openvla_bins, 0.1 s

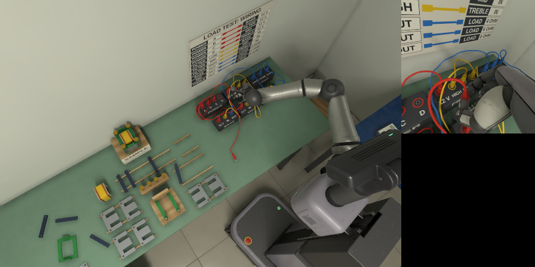R 177 -198 1363, -47 19 86, 48 -77 43, 2, tips 14 28 90, 15 48 92, 6 38 52, -8 36 47. Base. Camera 1329, 1 -40 -92

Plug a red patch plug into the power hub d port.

114 123 133 135 118 129 0 128 128 128 128 128 128 128 128 128 128 128 128 128 128 128
